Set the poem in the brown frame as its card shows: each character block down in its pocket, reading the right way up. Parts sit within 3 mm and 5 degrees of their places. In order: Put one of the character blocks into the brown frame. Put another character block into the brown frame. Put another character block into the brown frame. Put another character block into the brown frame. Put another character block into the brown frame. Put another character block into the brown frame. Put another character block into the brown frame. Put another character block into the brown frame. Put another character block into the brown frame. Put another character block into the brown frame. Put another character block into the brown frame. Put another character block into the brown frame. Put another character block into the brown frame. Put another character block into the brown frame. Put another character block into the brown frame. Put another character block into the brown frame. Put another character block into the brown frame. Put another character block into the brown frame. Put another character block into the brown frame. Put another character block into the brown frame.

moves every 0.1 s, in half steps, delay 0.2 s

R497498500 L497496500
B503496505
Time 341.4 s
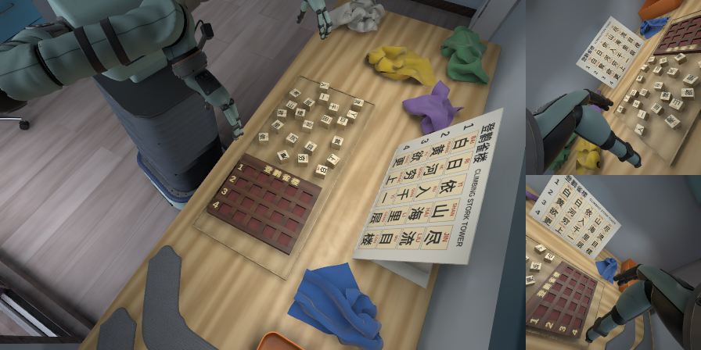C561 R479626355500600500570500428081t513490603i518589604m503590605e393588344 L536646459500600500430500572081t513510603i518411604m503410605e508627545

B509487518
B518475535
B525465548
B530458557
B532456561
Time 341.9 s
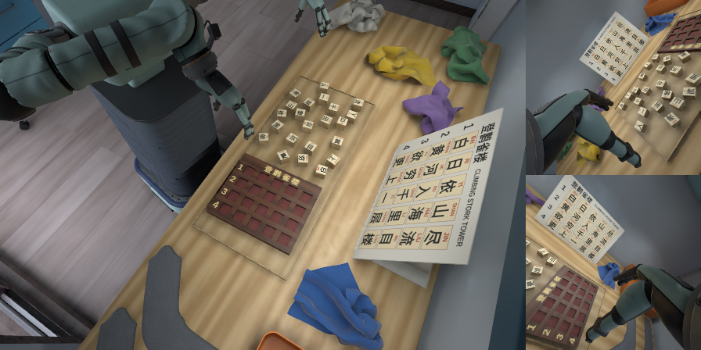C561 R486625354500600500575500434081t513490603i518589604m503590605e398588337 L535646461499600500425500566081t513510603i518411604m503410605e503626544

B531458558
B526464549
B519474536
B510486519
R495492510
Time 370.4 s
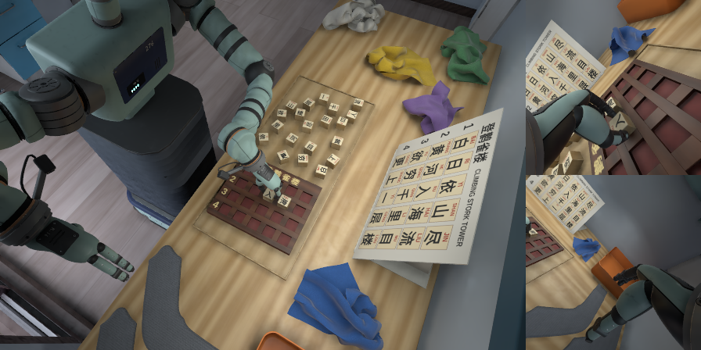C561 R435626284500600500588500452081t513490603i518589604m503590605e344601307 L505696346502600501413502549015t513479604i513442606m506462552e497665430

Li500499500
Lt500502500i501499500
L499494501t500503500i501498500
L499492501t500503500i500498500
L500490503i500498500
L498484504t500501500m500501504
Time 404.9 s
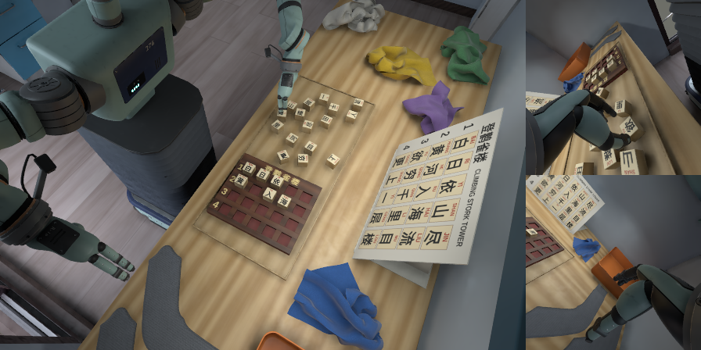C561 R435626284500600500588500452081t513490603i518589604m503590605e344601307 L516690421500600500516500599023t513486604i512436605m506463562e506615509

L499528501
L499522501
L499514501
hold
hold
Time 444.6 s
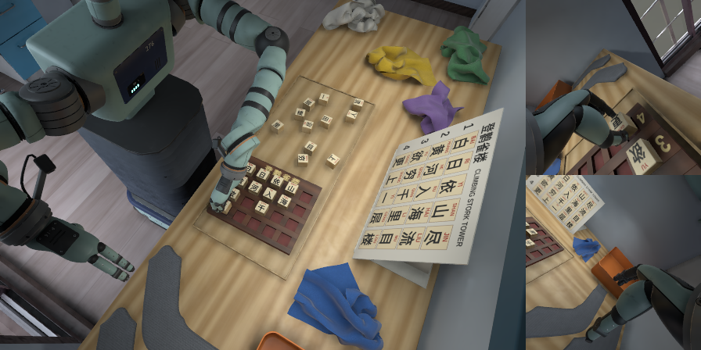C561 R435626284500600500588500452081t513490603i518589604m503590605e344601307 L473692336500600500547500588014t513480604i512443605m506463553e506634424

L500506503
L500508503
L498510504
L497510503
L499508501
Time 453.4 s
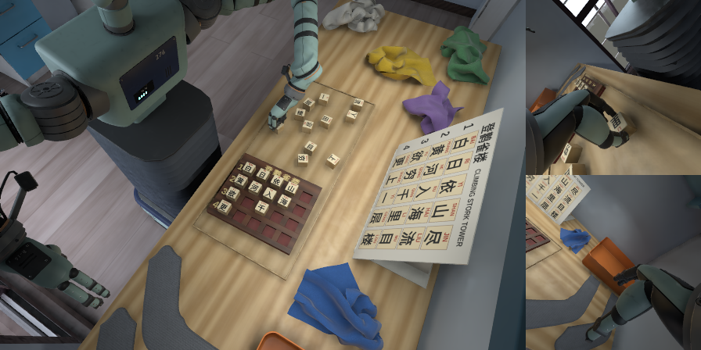C561 R428626276500600500582500442081t513490603i518589604m503590605e340601309 L512698409500600500569500572016t512481604i513440606m506464563e524628491

L500486500t501485496i502514495m500500497
L499476493500498500500t502483496i502515496
L498458469500496500500m500500497
L497444442500494500500m500500497
L497454412500492500500t501485496e530498427
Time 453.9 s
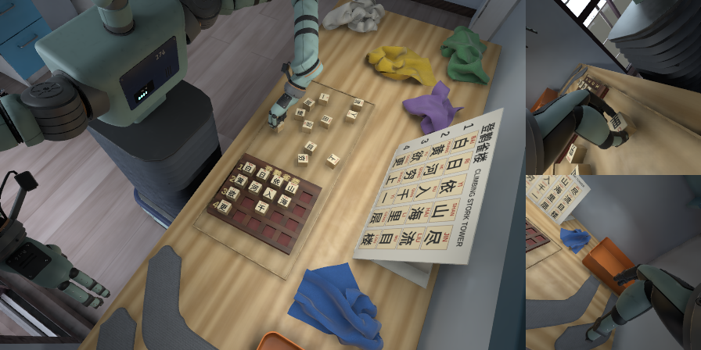C561 R428626276500600500582500442081t513490603i518589604m503590605e340601309 L512694407500600500569500573014t513480604i513443605m506464560e524627491

L496474388500488500500m500500497
L495488378499486499500
L495492375499488499500
L495496375499488499500m500500498
L493496377499486499500
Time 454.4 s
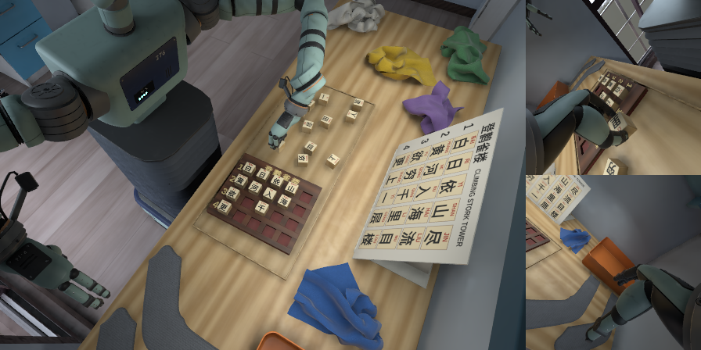C561 R428626276500600500582500442081t513490603i518589604m503590605e340601309 L511686379500600501562500579014t513480604i513442605m506464556e531628470

L493498377497486500500e489508384
L495498378496486498500m500499499
L498500384497488497500
L497506395497488497500
L498518425
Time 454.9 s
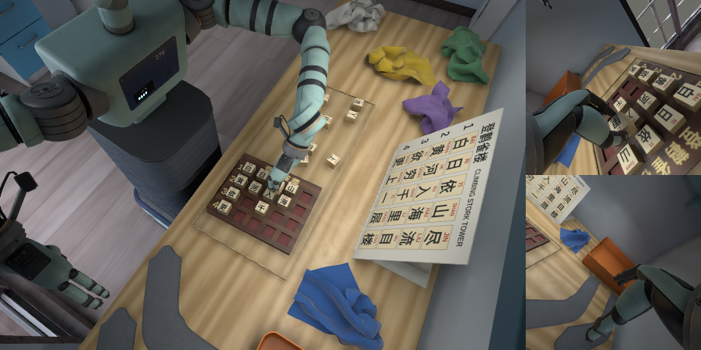C561 R428626276500600500582500442081t513490603i518589604m503590605e340601309 L510686345499600501552499585014t512479604i513442605m506463554e530630438

L498526458497494497500
L500522483
L500514497
L500506503
hold
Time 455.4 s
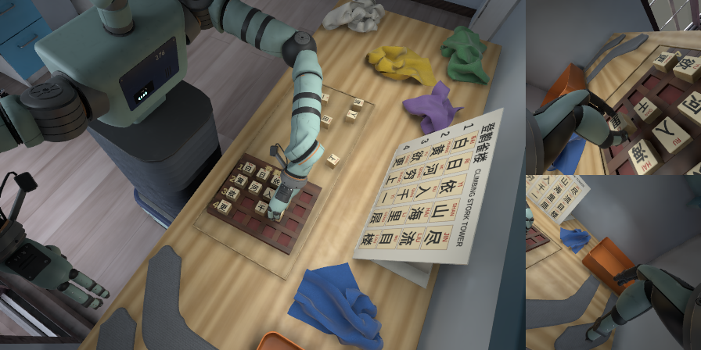C561 R428626276500600500582500442081t513490603i518589604m503590605e340601309 L509691329500600501547499588014t512479604i513442605m506463554e523635421

hold
hold
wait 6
L498500504
L498506504
L498508504
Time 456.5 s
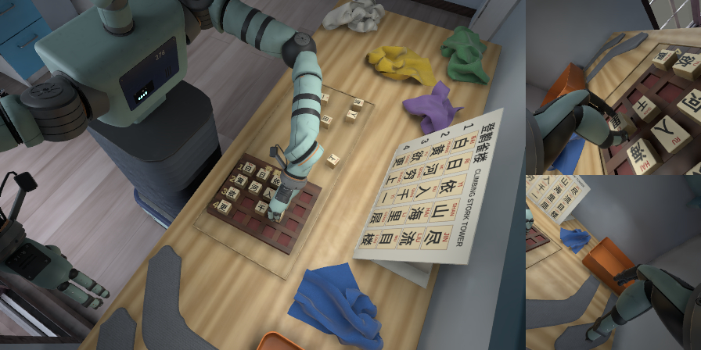C561 R428626276500600500582500442081t513490603i518589604m503590605e340601309 L509692329501600500547500588014t512479604i513442605m506463554e523636421

L498508504
L498510504
L500510503
L500506503
hold
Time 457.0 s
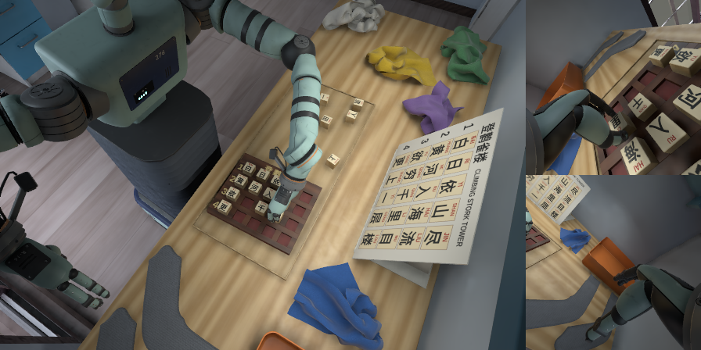C561 R428626276500600500582500442081t513490603i518589604m503590605e340601309 L509695330501600500547500588014t512479604i513442605m506463554e523637421

hold
L500496503t501489497i502512497m500499499
Lt500496499i500504499m500500499
L499496501t500501500i500499500m500501500
Lt500501500i500499500m500501501
L500494503t500502500i500498500
Lt500502500i500498500
L500492503
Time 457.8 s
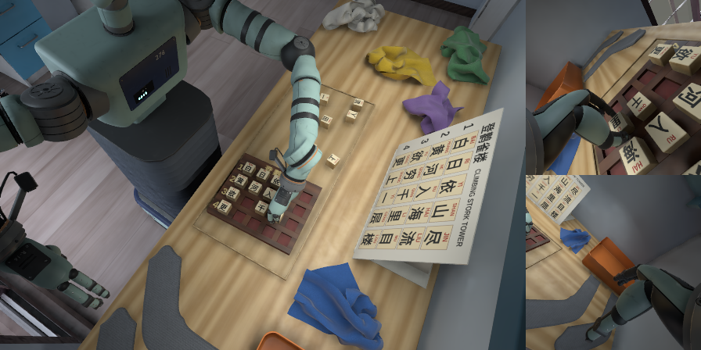C561 R428626276500600500582500442081t513490603i518589604m503590605e340601309 L509696330501600500547500588017t512481604i513441605m506463553e523638421

L497490503m500500501
L497484503i500499500m500500504
L500478503m500500505
L501468507500498503500m500500505
L505462517500496503500m499500505e510474513
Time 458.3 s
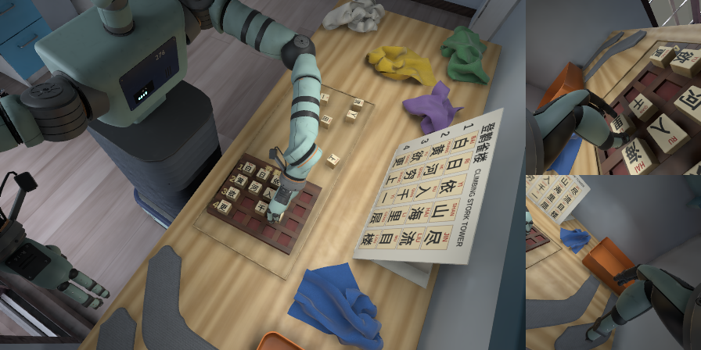C561 R428626276500600500582500442081t513490603i518589604m503590605e340601309 L509694330501600500547500588019t512483604i513439605m506463555e523637421

L517474542500490500500
L529488569500482500500
L540494594500476500500m500500501
L549498610500472500500
L551498615500470500500
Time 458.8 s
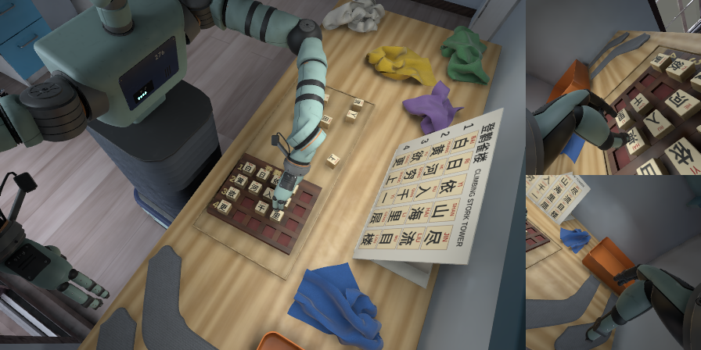C561 R428626275500600500582500442081t513490603i518589604m503590605e340601309 L513688338500600500539500592020t512483604i513438605m505464562e528631431

L549498616501468501500e510472609
L545502606501470501500e502476598
L540506592501476501500e495486582
L527508563501484501500
L513506531501492499500
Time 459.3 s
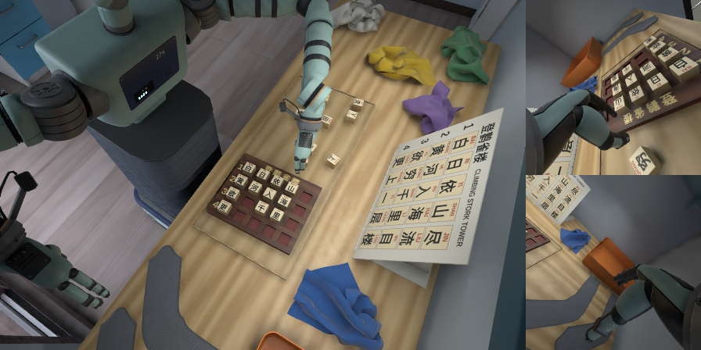C561 R428626276500600500582500442081t513490603i518589604m503590605e340601309 L526688368500600499512501599020t512483604i513438605m505464562e532624461

L504502513
hold
hold
hold
L500506503t501502500i500498500
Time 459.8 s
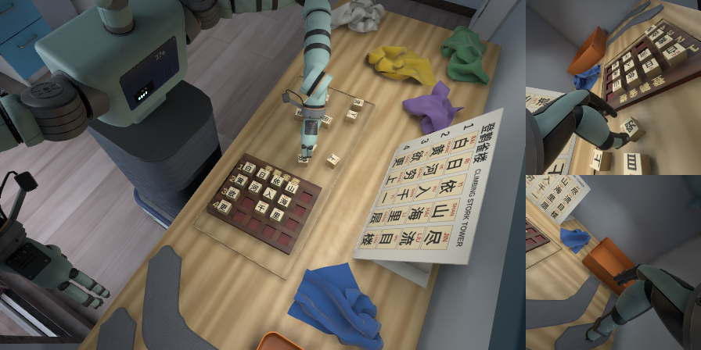C561 R428626276500600500582500442081t513490603i518589604m503590605e340601309 L530690376501600500504500600020t512483604i513438605m505464562e531623469

L500516503
L499524501t500502500
L499528501
L499522501
L497514503
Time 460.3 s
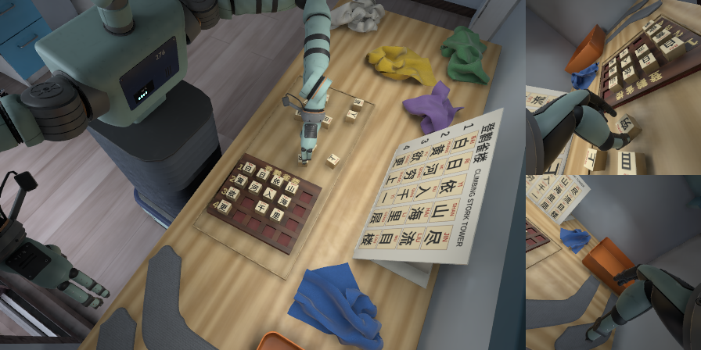C561 R428626276500600500582500442081t513490603i518589604m503590605e340601309 L531694377501600500505500600022t513485604i513436605m505464562e532625469

hold
L499500501
hold
hold
Lt500497500i500503500
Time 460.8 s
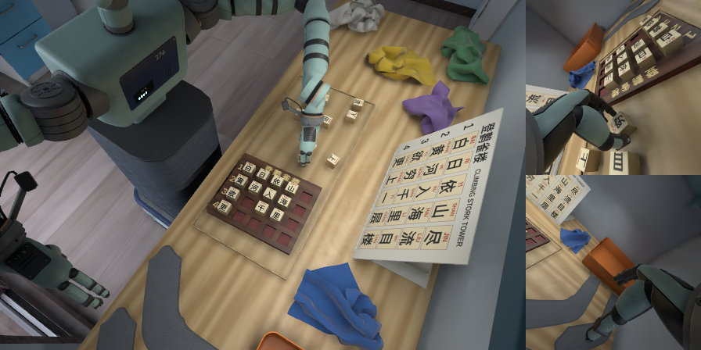C561 R428626276500600500582500442081t513490603i518589604m503590605e340601309 L530698377501600500505500600023t513485604i513436605m505464562e532627468

L499498501t500495500i500505500
Li500505500
Lt500496500i500505500
L499496501t500497500i500505500
L499492501t500499500i500503499
L497484500500498500500t501492499i501509498m500500499
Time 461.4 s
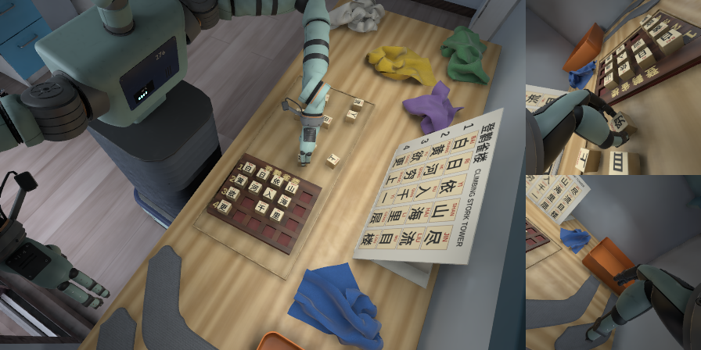C561 R428626276500600500582500442081t513490603i518589604m503590605e340601309 L530698377501600500505500600016t513481604i513440606m505464562e532627468

L492474497500494500500t501486497i502514496m500500497
L472458479500480500500t501484496i502515496
L447446459501462501500t501483495i502516495m500500497
L422456438501442501500m500500497e506512428
L406474424500428500500e502530385
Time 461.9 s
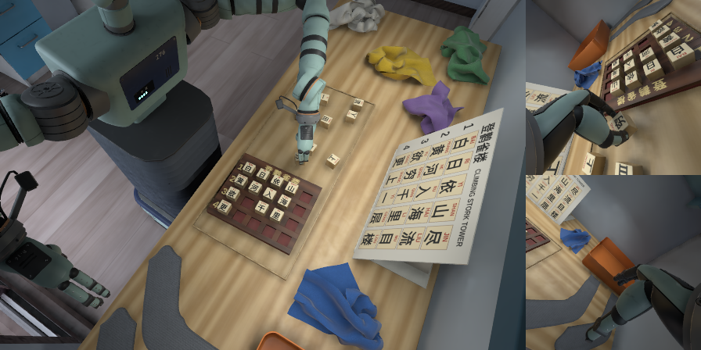C561 R428626276500600500582500442081t513490603i518589604m503590605e340601309 L526691373500600501493499600014t513480604i513442605m505463559e532624467

L398486412499420499500m500500497
L394492408499416499500
L399498417499422499500
L409504430499434499500m500500498
L435514454500454497500
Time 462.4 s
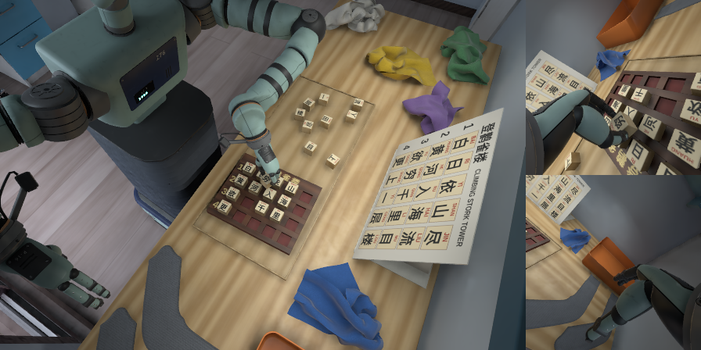C561 R428626275500600500582500442081t513490603i518589604m503590605e340601309 L500686350499600501430499571014t513479604i513442605m505463555e529627432

L467524479500474497500
L487522495m500499499
L497514500499498501500
L499506501
hold
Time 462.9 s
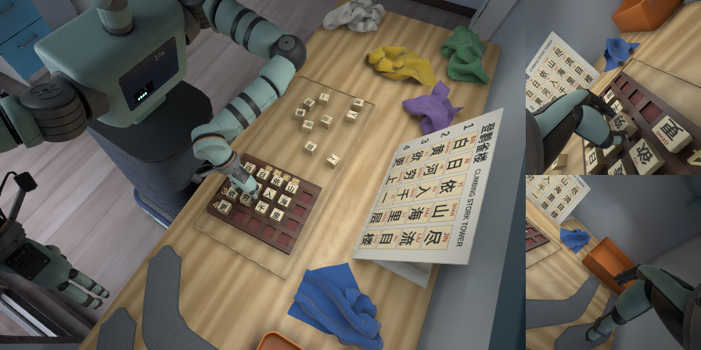C561 R428626276500600500582500442081t513490603i518589604m503590605e340601309 L489691341500600500412500547014t513479604i513442605m505463553e515627407

hold
hold
hold
L501498504
hold
hold
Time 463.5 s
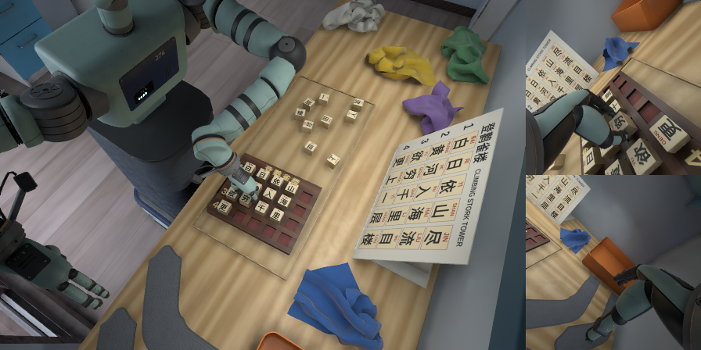C561 R428626276500600500582500442081t513490603i518589604m503590605e340601309 L489692341500600500412500547014t513479604i513442605m505462553e515628407

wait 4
L499500501500498500500
L499504501
L500508503500498503500
L500508503
L500510503500500500500
